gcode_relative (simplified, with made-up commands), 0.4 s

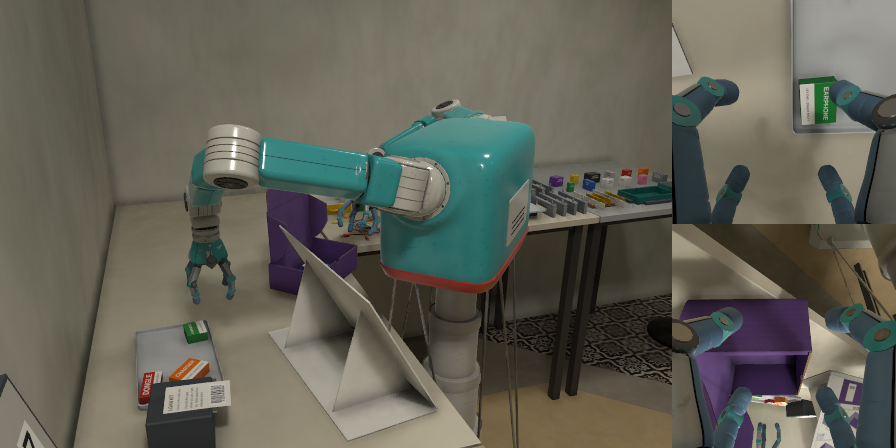R 378 -214 927, 1 53 -85, -69 61 38, 80, tips 0 -47 123, 46 0 123, 0 46 123, -47 0 123. L 464 343 946, 0 -1 -100, -1 100 -1, 86, tips 0 49 123, 49 0 123, 0 -49 123, -49 0 123. Base. Camera -364 1275 1538, 45 -83 -34, -88 -47 -1

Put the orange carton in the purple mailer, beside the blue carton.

T1 G91 G1 X0.0 Y0.0 Z0.0 A0.0 B0.0 C0.0 S79.5
T2 G91 G1 X-25.9 Y100.1 Z-4.2 A0.2 B-0.4 C-23.0 S85.4
